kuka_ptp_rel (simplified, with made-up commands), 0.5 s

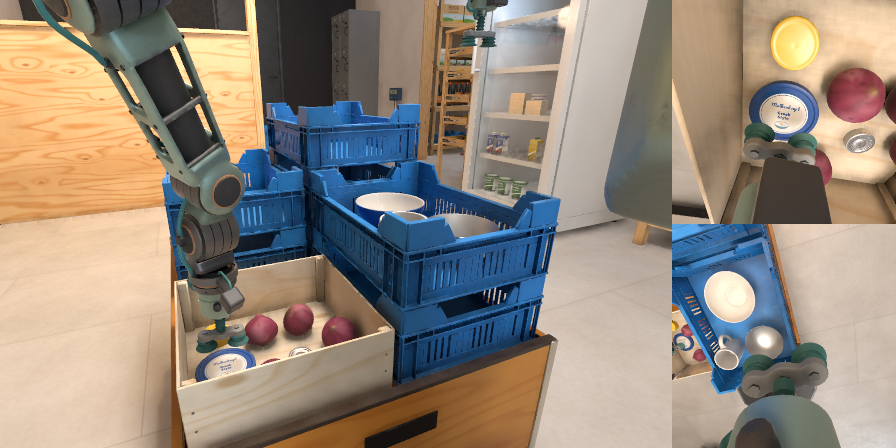R joints 143 0 8 78 13 -65 -5, 624 -215 895, 0 0 -100, 0 -100 0, 40. L joints 93 24 26 81 28 -11 -33, 536 320 438, 0 1 -100, -8 -100 -1, 40. Torso joints 431. Camera 4 342 816, 87 -36 -33, -39 -92 -1

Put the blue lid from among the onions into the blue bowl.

R: PTP_REL {A1 0.03, A2 0.01, A3 0.01, A4 0.05, A5 0.00, A6 0.03, A7 0.01}
L: PTP_REL {A1 -6.21, A2 -2.18, A3 -0.17, A4 -6.97, A5 -2.59, A6 -0.80, A7 -0.35}
